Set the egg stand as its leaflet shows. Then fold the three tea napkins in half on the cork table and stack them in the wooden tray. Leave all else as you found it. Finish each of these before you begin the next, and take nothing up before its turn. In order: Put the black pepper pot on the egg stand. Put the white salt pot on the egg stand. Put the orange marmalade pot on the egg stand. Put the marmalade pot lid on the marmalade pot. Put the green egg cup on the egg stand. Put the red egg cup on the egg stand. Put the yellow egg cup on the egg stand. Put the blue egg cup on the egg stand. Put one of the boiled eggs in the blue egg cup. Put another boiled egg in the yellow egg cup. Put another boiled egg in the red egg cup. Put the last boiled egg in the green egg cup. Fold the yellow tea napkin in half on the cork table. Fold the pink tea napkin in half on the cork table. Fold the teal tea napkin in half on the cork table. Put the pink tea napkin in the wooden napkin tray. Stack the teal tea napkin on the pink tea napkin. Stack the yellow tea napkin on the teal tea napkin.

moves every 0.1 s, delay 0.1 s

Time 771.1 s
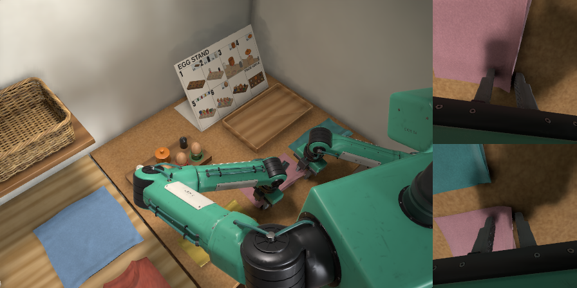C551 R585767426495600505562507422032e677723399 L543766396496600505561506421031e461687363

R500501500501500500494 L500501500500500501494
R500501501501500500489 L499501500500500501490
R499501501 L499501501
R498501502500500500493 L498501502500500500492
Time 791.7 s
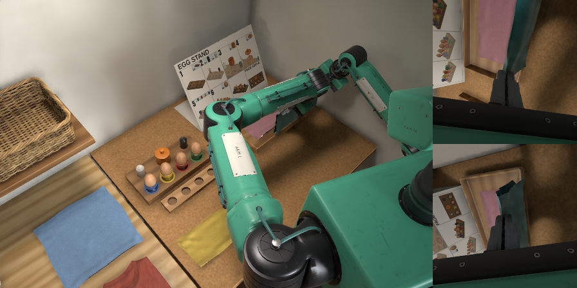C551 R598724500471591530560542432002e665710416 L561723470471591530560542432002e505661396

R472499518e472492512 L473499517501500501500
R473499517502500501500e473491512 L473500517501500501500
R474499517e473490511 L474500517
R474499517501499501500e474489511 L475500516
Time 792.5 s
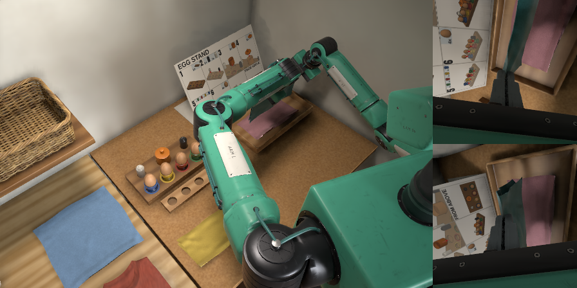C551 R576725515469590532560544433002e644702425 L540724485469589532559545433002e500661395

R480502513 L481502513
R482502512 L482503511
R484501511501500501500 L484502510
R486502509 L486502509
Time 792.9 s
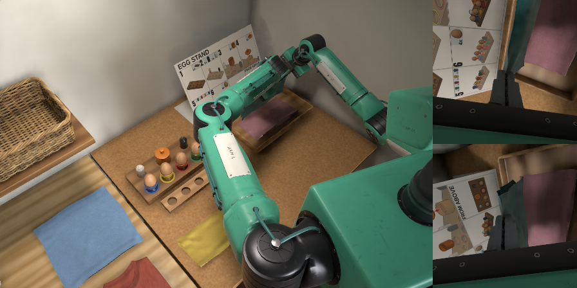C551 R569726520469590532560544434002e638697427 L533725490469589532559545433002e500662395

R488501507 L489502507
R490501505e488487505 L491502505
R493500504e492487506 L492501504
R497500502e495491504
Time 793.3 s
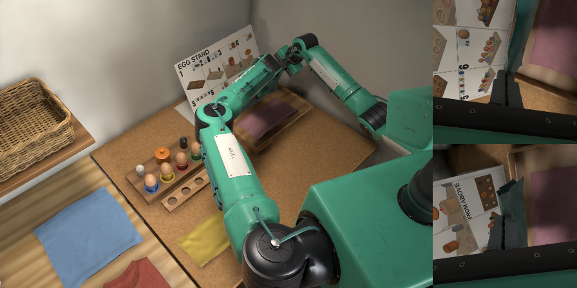C551 R564728524468589532560545434002e632693429 L528727494468589532559545433002e501663395

hold
hold
hold
hold
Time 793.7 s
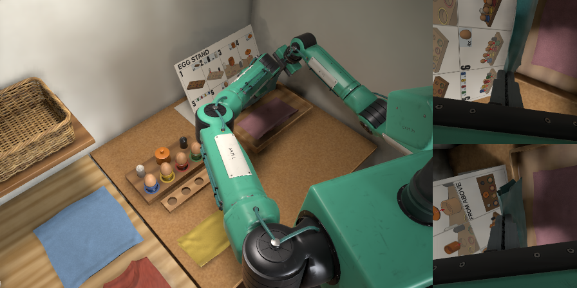C551 R563728525468589532560545434002e632692430 L527727495468589532559545433002e501663395

hold
hold
hold
hold
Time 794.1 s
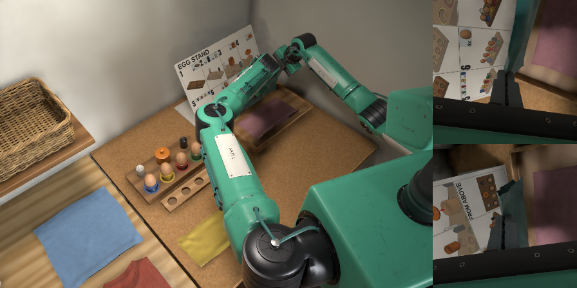C551 R563728525468589532560545434002e632692430 L527727495468589532559545433002e501663395

hold
hold
hold
hold
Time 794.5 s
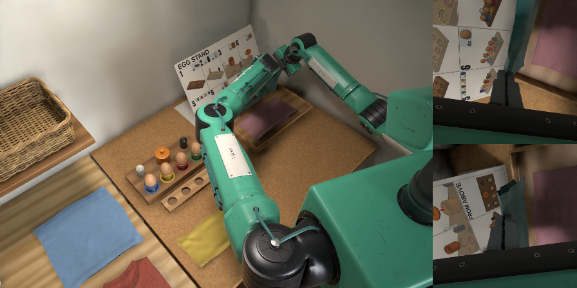C551 R563728525468589532560545434002e632692430 L527727495468589532559545433002e501663395

hold
hold
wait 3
R500501497 L500502498
R501504496 L501505497
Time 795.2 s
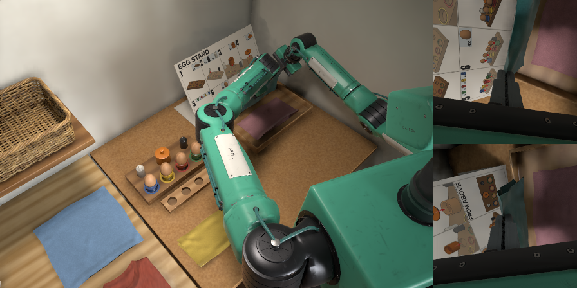C551 R563728525468589532560545434002e632692430 L527727495468589532559545433002e501663395

R503508495 L503508495
R505510494 L505509494
R507511491 L506511491
R509511489500500499500 L509511488
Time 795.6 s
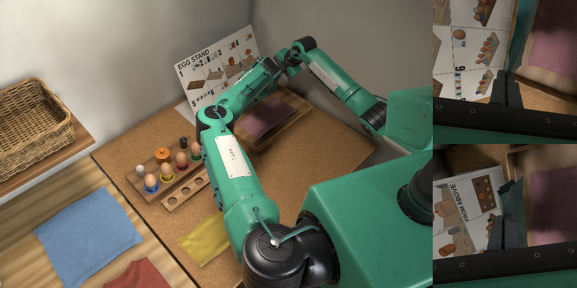C551 R564731523468589532560545434002e634694429 L528730494468589532559545433002e502665395

R511512487 L510512486
R511513486 L510512486499500499500e502506499
R511513486499500500500 L510513486e502506499
R510512486 L511513486e503507499
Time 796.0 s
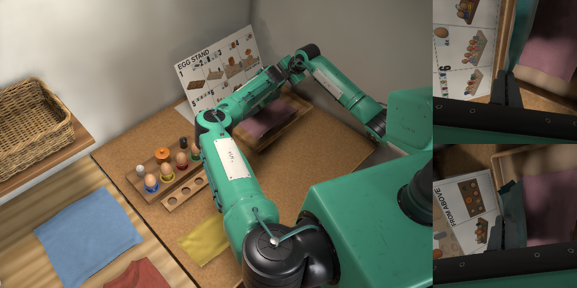C551 R569738518469589532560545434002e641701425 L533736489469590532560544433002e501668394

R511513487 L511514486499500499500
R511513487500500499500 L510513487
R510514487 L510513487
R510514488499500499500 L509513487
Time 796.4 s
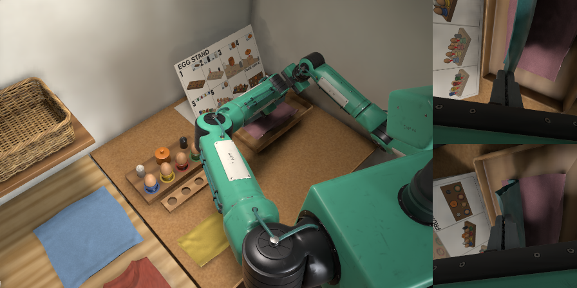C551 R573743514470590532560544433002e646705423 L537742484470590531560543433002e501670393

R508513489e504510493 L509513488499500499500
R508513489 L508513489
R507513489 L507513490
R508512490500500499500 L507512490
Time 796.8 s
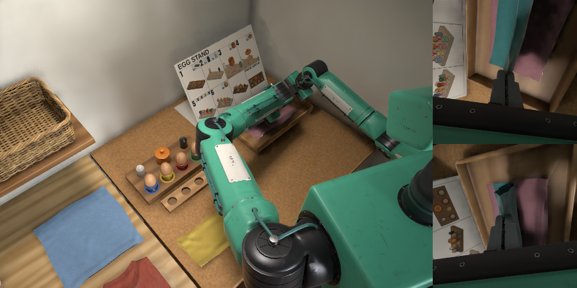C551 R577749509470590531561543433002e650710419 L541748480470591530560542432002e501674392

R506511491499500499500 L507512490
R506511492 L506511491500500499500
R505510493 L505510492
R505510493 L504510493
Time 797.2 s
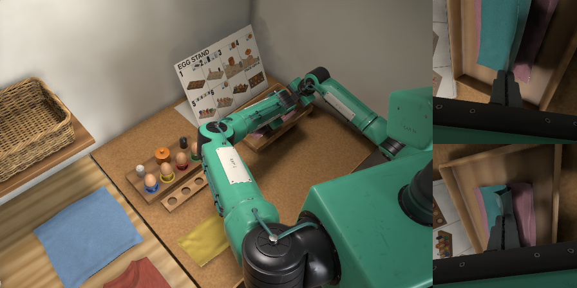C551 R580754506471591530561542433002e653713416 L544753476471591530561542432002e502677392

R504509493 L504510493499500500500
R504508494 L503508494
R503507495500500499500 L503506495
R502506495 L503506495e504502500
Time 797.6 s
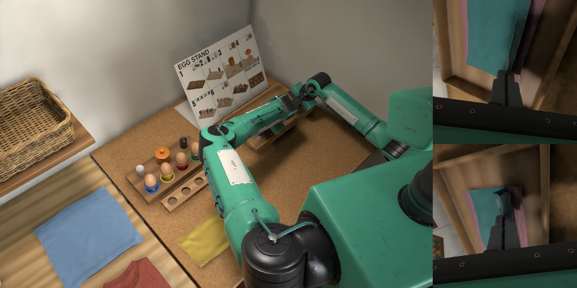C551 R582759504471591530561542433002e656715414 L546758474471591529561541432002e503680391

R502504496 L502505496500500499500e503500500
R502503497499500500500 L502503497e504502500
R501502497 L501502497
hold
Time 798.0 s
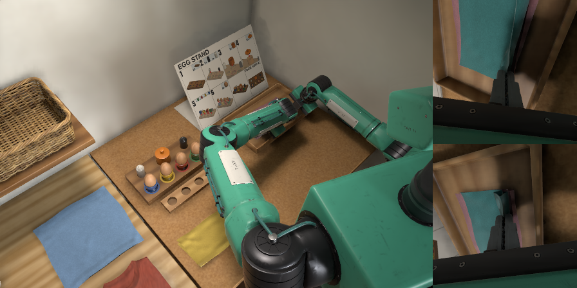C551 R583761503472591529561541432002e657716413 L547760473472592529561540432002e504680391

hold
hold
R501499498501500501500 L501499497501500501500
R502499496502500501500 L502499496
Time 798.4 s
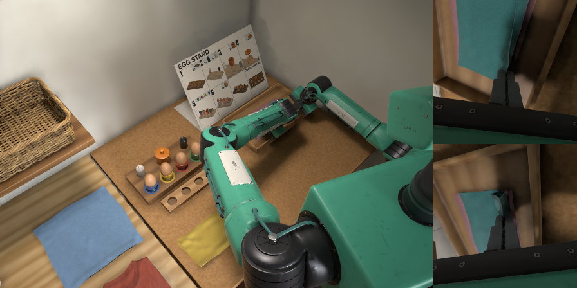C551 R583762502472591529561540432002e657716413 L547761473472591529561540432002e504681391

R503499496502500501500e502505495 L503499496502500502500
R502498496502500502514 L502499497502500502514
L501498498
R500497499501500500517 L499497498500500500523
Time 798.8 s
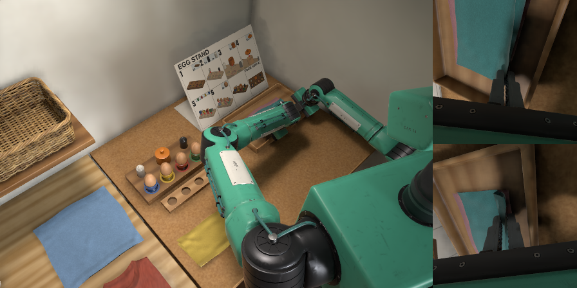C551 R585762501469590531560544433016e659718411 L549761472469590531560544433014e504681391

R500495499500500499500 L500496498499500499500
R501494497499500498503 L500494497499500498503
R501491497498500498500 L501491497499500498500
R501489497498500498500 L501489497498500498500
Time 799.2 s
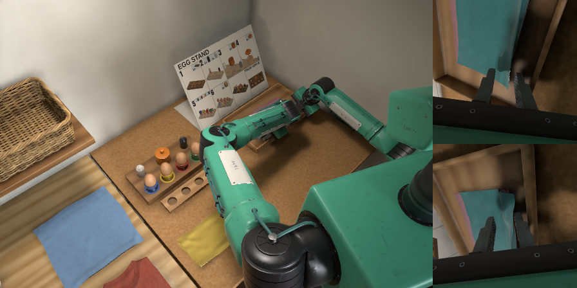C551 R585760501471591531561542433030e659717411 L549759471471591530561542432030e503680391

R501485497496500497500 L501485497496500497500
R502483495495500495500 L501483496495500495500
R503482495494500494500 L502482496494500494500
R503484495494500495500 L503485495494500495500
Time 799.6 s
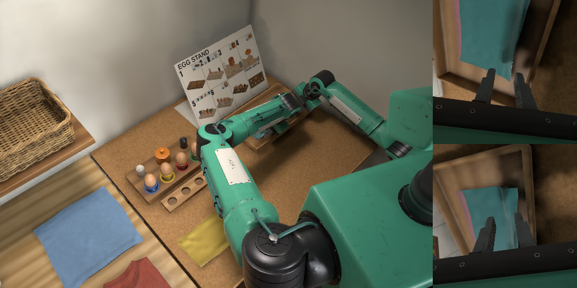C551 R586754500476594525563535431030e659714414 L550753470476594525563534430030e501678391

R502490496496500497500 L503490496497500497500
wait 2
L499499499
L499499498
R498498494 L497499493
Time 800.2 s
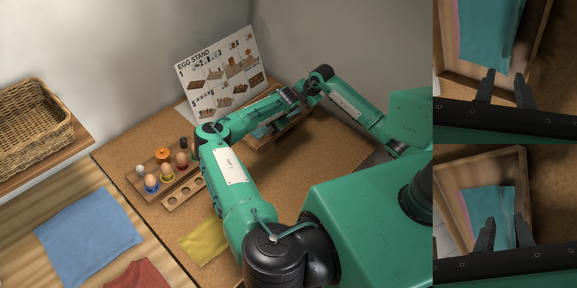C551 R587751499480596521564529429030e658712417 L551750469480596521564529429030e500677391

R496498487e498505496 L496499487
R494498478500500499500e500509492 L493498477499500499500
R491498471e502510490 L491498469e476498492
R490497463e504512488 L488497461
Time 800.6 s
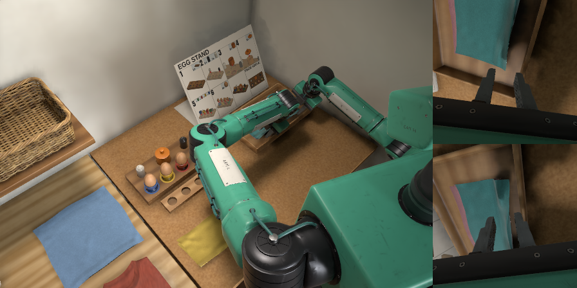C551 R585751494480596521564529429030e658714415 L549750464480596520564529429030e495677389

R488497456499500499500e504513486 L487497454
R487498452e503514485 L486497450499500499500
R485498451e502514485 L485497449
R485498450499500499500e505508490 L485498448498499499500
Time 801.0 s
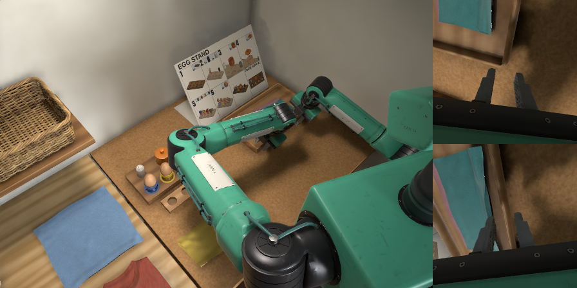C551 R580750475481596520564528429030e662721407 L544749444481596520564528428030e477676381

R485498451e507502495 L485498449
R485498452e507498500 L484498450
R484499452498499499500e503499501 L482499450498500499500
R481500453e498497504 L480501450
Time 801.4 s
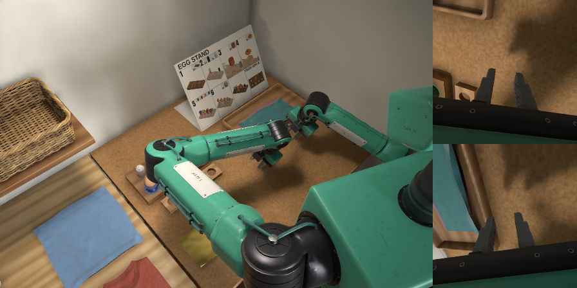C551 R575750457482596520565527429030e665722405 L539749426482596519565527429030e468676374

R478501454498500499500e494496506 L478501451498500499500
R477502455498500499500e491493510 L476502452498500498500
R475503455498499499500e487492512 L475502454498499498500
R475503455498499499500e483493512 L474503455497499498500
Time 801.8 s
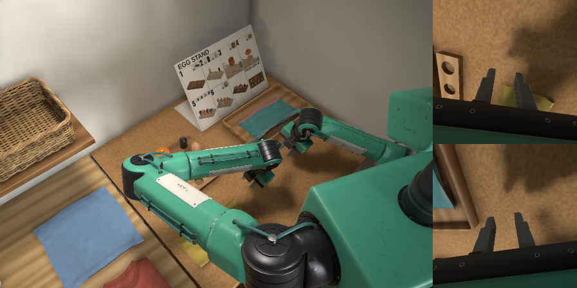C551 R567750437484597518565524428030e663720407 L530749405484597517565524428030e455676362

R476503455e480493512 L474503454
R476503456499500499500e477491513 L474503454498500499500
R475502456498500499500e473491512 L475503454498500498500
R475503456498499499500e470491511 L475503455498499498500
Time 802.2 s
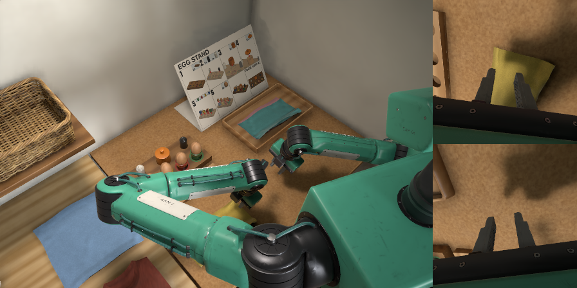C551 R556752419485598516566522428030e655717412 L519751386486598514566520428030e443675345

R476503455498499499500e468496506 L475503455498499498500
R477503456498499498500e465495505 L475502455498500499500
R476503456e463491506 L475503454497500499500
R477505458498500498500e462491503 L476505456497500498500
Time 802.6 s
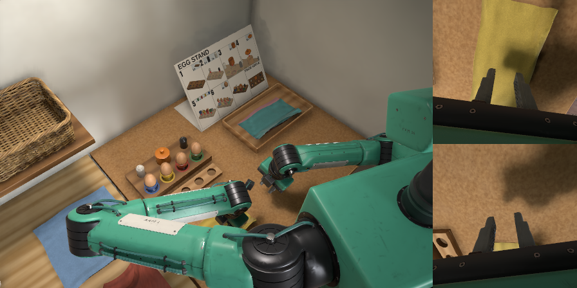C551 R546753400487598514567519428030e642715415 L508752367489599512567516428030e434672324

R478508460497500498500e464500494 L477507458497499497500
R481509465496500498500e468503491 L479508463497499498500
R484509470496500497500e471497496 L482509469497500498500
R487508477497500497500e475495497 L486508475498500498500
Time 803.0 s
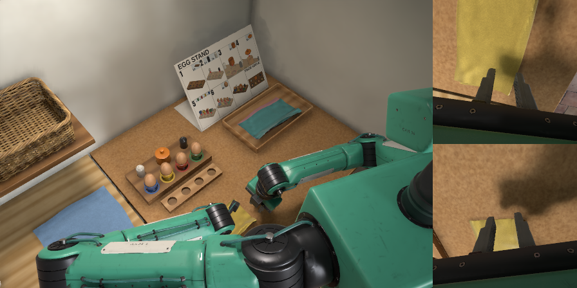C551 R536757383490599510568514428030e627714414 L498755350492599508568511428030e429665302

R489507482498500498500 L489507481498500498500
R493505486498500499500 L493505486
R496503491 L496503490499500499500
L499501495
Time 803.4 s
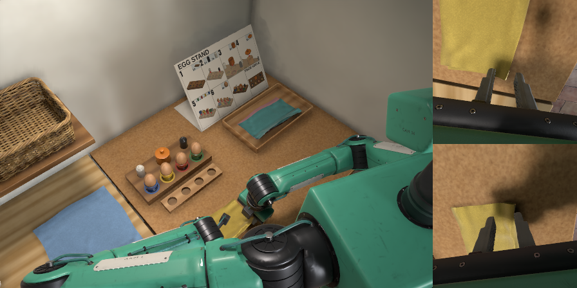C551 R531760375494600507568509427030e619713411 L493759341495600505568507427030e429662290

hold
R501499499
hold
R501499499
hold
